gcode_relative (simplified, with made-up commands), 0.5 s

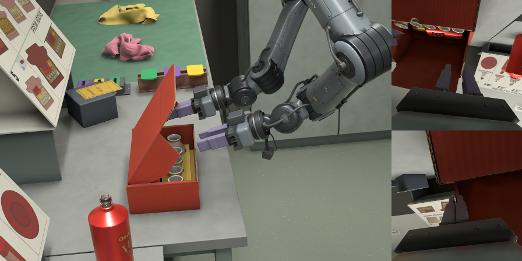R 294 -48 130, 97 7 -24, -7 100 -1, 7. L 192 212 183, 95 -9 -31, 10 100 1, 29. Base. Camera 109 1569 954, 7 -88 -48, -100 -4 -7

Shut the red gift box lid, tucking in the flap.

T1 G91 G1 X0.0 Y0.0 Z0.0 A0.0 B0.0 C0.0 S0.1
T2 G91 G1 X0.2 Y-58.8 Z118.6 A-6.7 B0.6 C-36.1 S80.8
